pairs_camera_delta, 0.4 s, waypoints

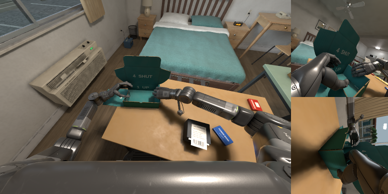R 100 -13 697, -7 -7 100, -100 -4 -7, 13, tips 11 42 119, 20 71 125, 4 68 125, -13 66 122, -28 66 109. L -111 -38 660, 96 25 12, -23 96 -16, 58, tips 22 -13 125, 21 -85 125, 4 -86 125, -12 -87 121, -23 -87 109. Base. Head 0 54. Camera 1410, 0 -57 -82

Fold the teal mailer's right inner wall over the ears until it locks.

R: position x=+12 y=+7 z=+8 rotation rx=-1.1 ry=-0.7 rz=-2.5 grip=-13 thumb thumb_x=+9 thumb_y=+25 thumb_z=-14 index index_x=+0 index_y=-26 index_z=-8 middle middle_x=+0 middle_y=-11 middle_z=-4 ring ring_x=+0 ring_y=-7 ring_z=-2 little little_x=+0 little_y=+0 little_z=+0 | L: position x=+1 y=+5 z=+5 rotation rx=-0.2 ry=+0.0 rz=-0.1 grip=+4 thumb thumb_x=-7 thumb_y=+5 thumb_z=+0 index index_x=+0 index_y=+1 index_z=+0 middle middle_x=+0 middle_y=+0 middle_z=+0 ring ring_x=+0 ring_y=+0 ring_z=+0 little little_x=-4 little_y=-1 little_z=+0 | base forward=+0 left=+0 turn_left=+0.0
